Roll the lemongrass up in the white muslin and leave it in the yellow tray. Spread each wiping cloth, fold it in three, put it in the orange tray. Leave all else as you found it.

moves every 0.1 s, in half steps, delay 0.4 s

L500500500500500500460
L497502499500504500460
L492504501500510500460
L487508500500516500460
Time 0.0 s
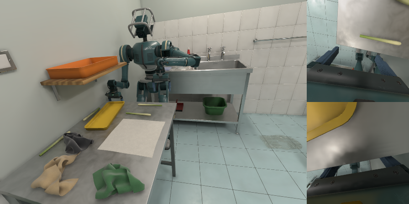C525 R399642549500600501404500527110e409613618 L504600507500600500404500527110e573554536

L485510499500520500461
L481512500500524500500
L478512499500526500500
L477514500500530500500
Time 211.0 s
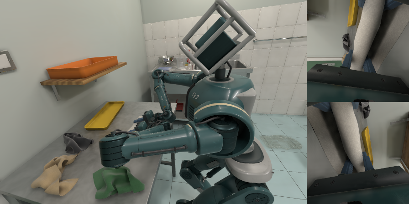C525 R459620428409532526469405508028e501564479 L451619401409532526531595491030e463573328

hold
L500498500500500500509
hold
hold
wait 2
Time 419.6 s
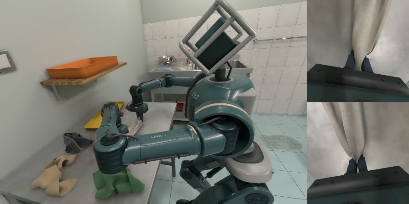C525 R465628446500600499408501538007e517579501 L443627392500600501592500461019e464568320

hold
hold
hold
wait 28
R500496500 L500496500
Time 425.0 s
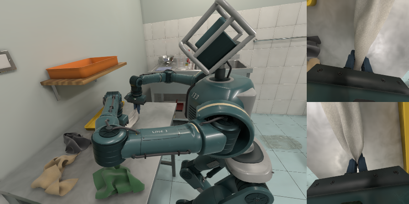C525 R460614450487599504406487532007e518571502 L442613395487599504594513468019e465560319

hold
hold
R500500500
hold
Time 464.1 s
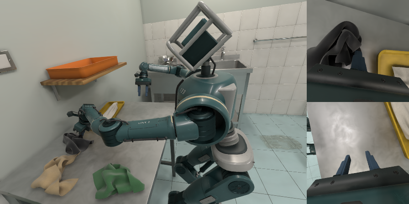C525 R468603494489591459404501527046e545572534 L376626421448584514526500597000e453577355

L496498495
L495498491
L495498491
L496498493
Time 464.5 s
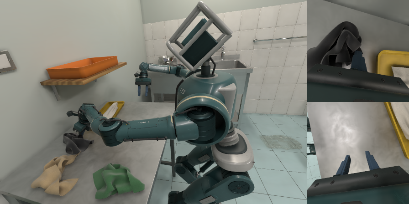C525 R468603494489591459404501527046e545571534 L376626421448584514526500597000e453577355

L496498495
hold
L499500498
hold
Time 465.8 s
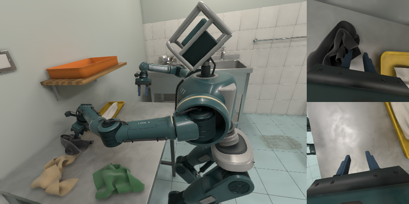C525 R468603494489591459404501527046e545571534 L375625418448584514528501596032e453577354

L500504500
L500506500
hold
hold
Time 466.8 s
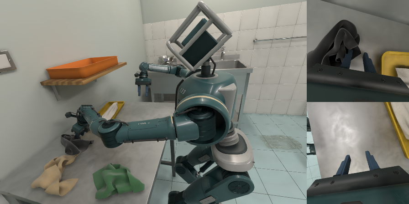C525 R468603494489591459404501527046e545572534 L375626419448584514527500596032e453577354

L488496489
L487498486
L490498489
L494498494
hold
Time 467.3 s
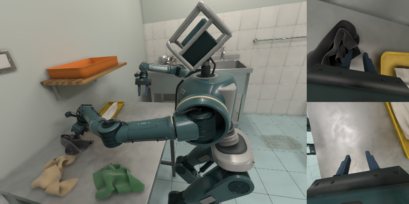C525 R468603494489591459404501527046e545571534 L374626418447584515527500596026e453577354

hold
hold
hold
L500502500
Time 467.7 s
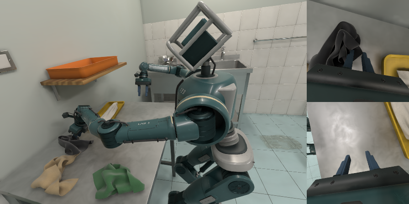C525 R468603494489591459404501527046e545571534 L372625416447584515527500596024e453577353

L500504500
L500506500
L500506500
L500506500
L500506500
L500506500
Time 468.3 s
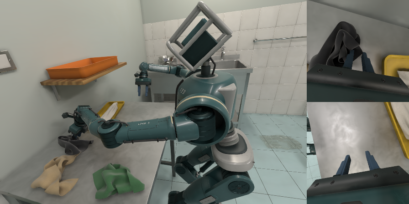C525 R468603494489591459404501527046e545571534 L372626416447584515527500596024e453577353

L500508500
hold
hold
L500508500502500499492
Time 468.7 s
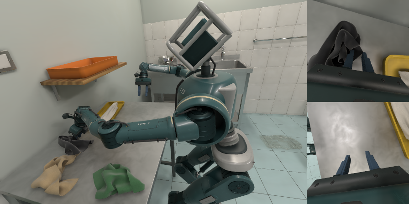C525 R468603494489591459404500527046e545571534 L372627416447583515527500596024e453578353

hold
L499508498499500498492
L500508500499500498493
hold
L500508500499500498497
hold
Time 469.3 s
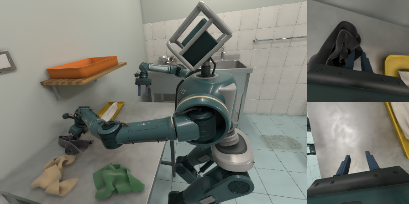C525 R468603494489591459404500527046e545571534 L372626416446583515527500596016e453578353

L501508502500500500497
hold
hold
L502510499
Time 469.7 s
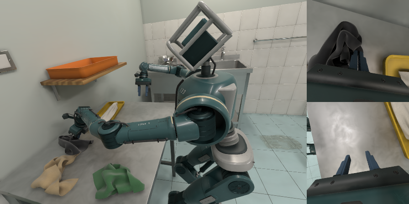C525 R468603494489591459404500527046e545571534 L372627416447583515527500596002e453578354

hold
hold
hold
hold
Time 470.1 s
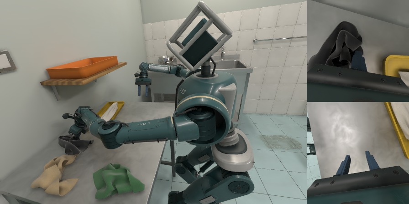C525 R468603494489591459404500527046e545571534 L372626416446583515527500596000e453578353

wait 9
L503508501
L508508504501500496500
L515508506
L519506506499500496500
L522506507498500494500
L522506509498500494500
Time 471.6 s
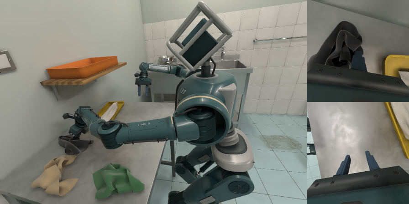C525 R468603494489591459404501527046e545571534 L373626417447583515527500596000e453578353

L525506511498500494500
L527506510498500494500
L529506511498500494500
L533506510497500492500
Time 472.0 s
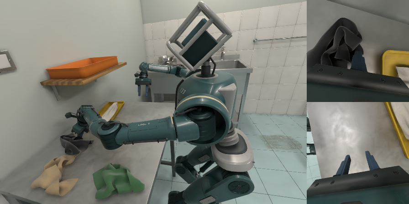C525 R468603494489591459404501527046e545571534 L377627419449585515527499596000e453578352

L534506507497500491500
L535506503498500488500
L535506498498500488500
L537506496495500487500
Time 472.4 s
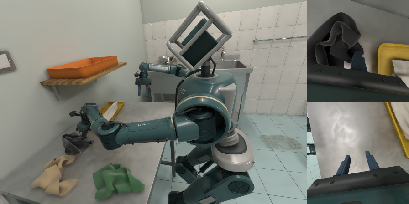C525 R468603494489591459404501527046e545571534 L383627421452587514527500596000e453578352

L537506496495500485500
L536506494495500485500
L538506493497500486500
L538506493497500486500
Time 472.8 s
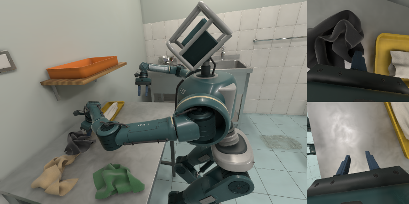C525 R468603494489591459404501527046e545571534 L390627421459590512527500596000e453577351

L535506492495500485500
L535506492495500485500
L536506494495500485500
L535506492495500485500
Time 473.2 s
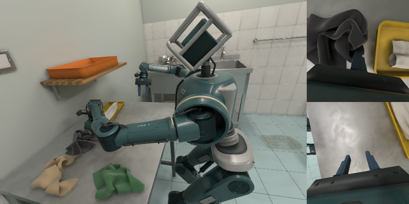C525 R468603494489591459404501527046e545571534 L398627420468594510527499596000e453577349

L536506494495500487500
L535506492495500487500
L535506492495500485500
L533506493497500484500
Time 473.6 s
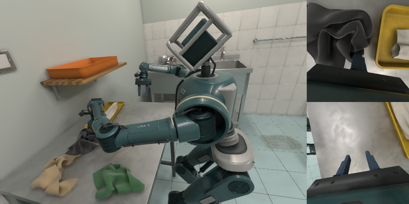C525 R468603494489591459404501527046e545571534 L405627419477597507527500596000e453578349

L533506493497500486500
L531506492495500487500
L529506492495500487500
L527506493496500489500
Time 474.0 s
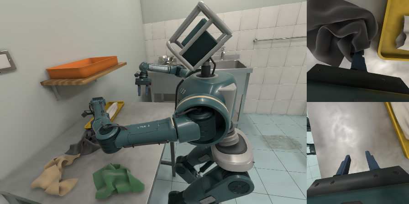C525 R468603494489591459404501527046e545571534 L412627418487599504527499596000e453578348

L523504494497498491500
L520504495497498491500
L518504496497500492500
L515504495498500494500
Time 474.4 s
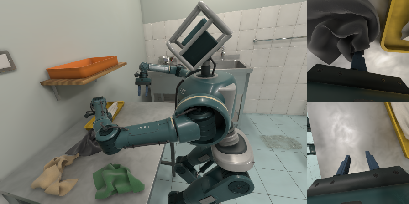C525 R468603494489591459404501527046e545571534 L418628416495600502527499596000e453579347

L511504496499500496500
hold
L502504499499500498500
hold
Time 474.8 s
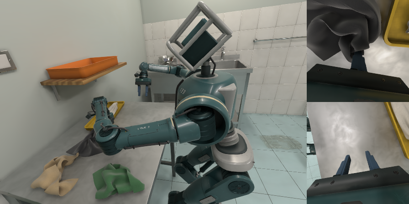C525 R468603494489591459404501527046e545571534 L422628416500600500527500596000e453579347

hold
L504488499500500500532
L506472500
L507456502
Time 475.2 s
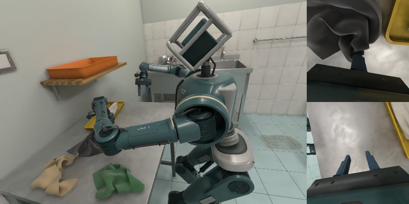C525 R468603494489591459404501527046e545571534 L423628415501600500527500596000e453579347

L507452502500502500500
L507462496498510501500
L505476490500518500500
L503486484500526500500
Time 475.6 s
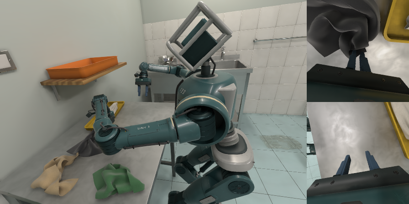C525 R468603494489591459404501527046e545571534 L424622416501600500527500596021e453577347

L502490482500530500500
L504492480500532500500
L503492478500534500500
L503494478500534500500
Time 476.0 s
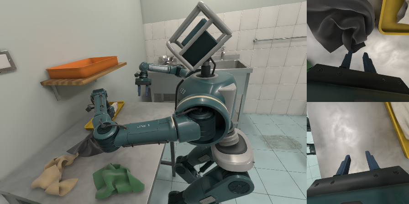C525 R468603494489591459404501527046e545571534 L425616414501600500538500592032e453574345

L503494478500534500500
L503492478500536500500e501490478
L503492478500536500500
L503492478498534501500
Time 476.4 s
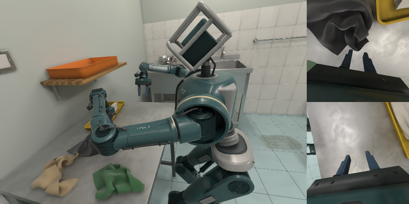C525 R468603494489591459404501527046e545571534 L425615409500600500560500580032e453574341

L503494478498534501500
L501496478500534500500
L497500480499534498500
L494504481499536498500
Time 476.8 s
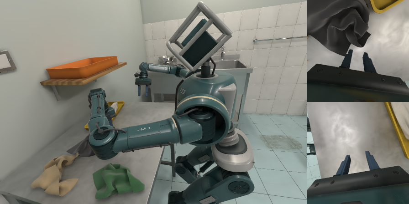C525 R468603494489591459404501527046e545572534 L426613404500600500579500562032e453573336

L491508480500536500500
L491510480500534500500
L489510480500534500500
L490508482500534500500
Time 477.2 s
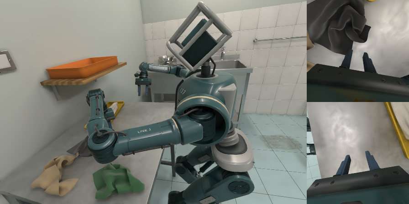C525 R468603494489591459404501527046e545572534 L426613400500600499592500539032e454573332

L490508482500534500500
L490508482500534500500
L490508482500532500500
L492508484500528500500e504496486
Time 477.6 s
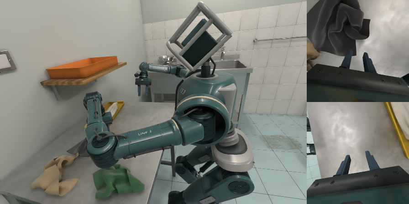C525 R468603494489591459404501527046e545572534 L424615396500600500599500514032e455574329

L493508486500526500500
L494506487501522502500
L494506489498520501500
L496504493498516501500
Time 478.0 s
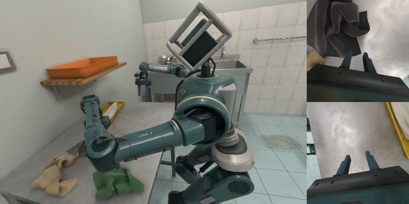C525 R468603494489591459404501527046e545571534 L422617392501600500600499491032e456574326

L496502495500512500500
hold
hold
hold
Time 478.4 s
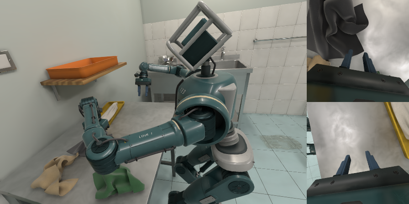C525 R468603494489591459404501527046e545571534 L420618390500600499597500476032e456574325

L497518499
L497536497
L494544496
L494538496
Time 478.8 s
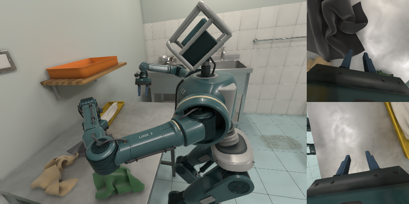C525 R468603494489591459404501527046e545571534 L420618390500600500596500473032e456574324

L495524498502502499500
L497508499
L500500500500500500500
hold
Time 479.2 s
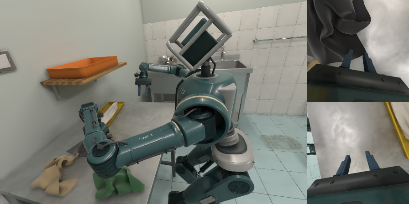C525 R468603494489591459404501527046e545571534 L419626389500600500596500473032e457578324

hold
L500500500
L500502500
L500504500
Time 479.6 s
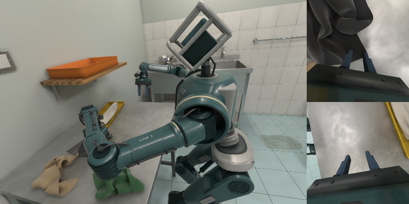C525 R468603494489591459404501527046e545571534 L419627389500600500596500473032e457578324

L500506500
L500506500
L500506500
L500508500
hold
L500506500
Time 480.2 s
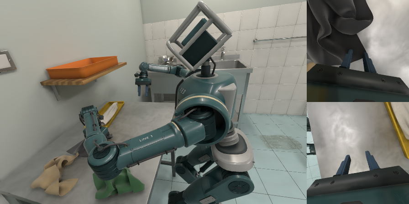C525 R468603494489591459404501527046e545571534 L419628389500600500596500473032e457579324

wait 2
L500506500500500500492
hold
L500506500500500500492
L500508500500500500492
hold
L499506498500500500493
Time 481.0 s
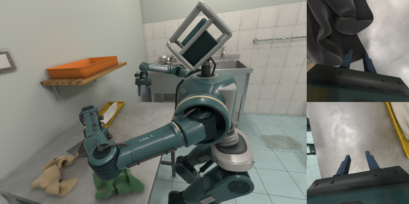C525 R468603494489591459404501527046e545571534 L419628389500600500596500473027e457579324

hold
L500506500500500500496
hold
L500508500500500500497
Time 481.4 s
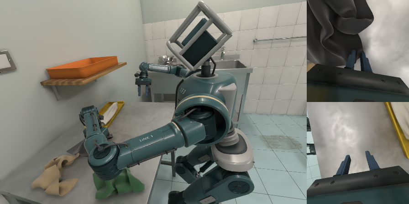C525 R468603494489591459404500527046e545571534 L419628389500600500596500473012e457579324

hold
hold
hold
L500506500
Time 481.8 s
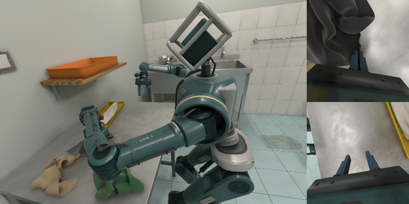C525 R468603494489591459404501527046e545571534 L419628389500600500596500473002e457579324

hold
hold
hold
hold
L500508500
hold
hold
L500506500
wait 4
R500498500496500501504 L507492502502500499500
R501494497494500502500 L516476503506500498500
R504492494492500503500 L520460504508500497500
R504490492491500503500 L523450507509500497500
R504490492489500504500 L527442510509500497500
R504488492489500504500 L530434509511500496500
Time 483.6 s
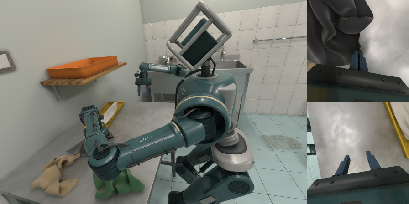C525 R468602494489590457404501527050e546572534 L420625389500600502596500473002e457579323

R506486492487500505500 L535428509513500495500
R505484490485500505500 L536422513513500495500
R505484490485500505500 L539420521515500495500
R505484490485500505500 L539422527515500495500e498474501
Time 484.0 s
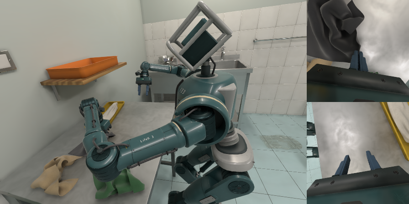C525 R469600492486586450404500527050e548572534 L426613391502600509596500473002e458575320

R505484490484500503500 L538424531517500494500e498470507
R506484492484500503500 L539424533517502494500
R506486492485500505500 L539424535517502494500
R505484490483500506500 L540422537519500494500
